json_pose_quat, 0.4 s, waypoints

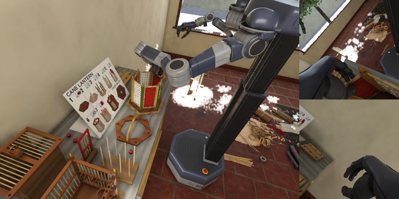R 418 -351 337, 35 6 -93, 91 20 36, 19, tips 15 30 124, 24 64 126, 7 64 125, -10 40 66, -22 39 59. L 478 70 196, -5 -7 -100, 52 85 -8, 14, tips 15 -31 124, 24 -61 125, 7 -61 126, -10 -41 57, -22 -41 52. Base. Camera 307 938 735, 17 -74 -65, -95 -30 9
{"right": {"position": [0.418, -0.351, 0.337], "rotation": [0.119, 0.619, 0.764, 0.138], "gripper": 0.019, "thumb": [0.015, 0.030, 0.124], "index": [0.024, 0.064, 0.126], "middle": [0.007, 0.064, 0.125], "ring": [-0.010, 0.040, 0.066], "little": [-0.022, 0.039, 0.059]}, "left": {"position": [0.478, 0.070, 0.196], "rotation": [0.016, -0.274, -0.961, 0.039], "gripper": 0.014, "thumb": [0.015, -0.031, 0.124], "index": [0.024, -0.061, 0.125], "middle": [0.007, -0.061, 0.126], "ring": [-0.010, -0.041, 0.057], "little": [-0.022, -0.041, 0.052]}, "base": [0.000, 0.000, 0.000]}

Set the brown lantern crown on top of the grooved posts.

{"right": {"position": [0.417, -0.351, 0.337], "index": [0.024, 0.064, 0.125], "ring": [-0.010, 0.040, 0.065], "little": [-0.021, 0.039, 0.059]}, "left": {"position": [0.478, 0.071, 0.200], "gripper": 0.018, "thumb": [0.015, -0.030, 0.124], "index": [0.024, -0.064, 0.125], "middle": [0.007, -0.064, 0.126], "ring": [-0.010, -0.041, 0.065], "little": [-0.022, -0.039, 0.057]}}
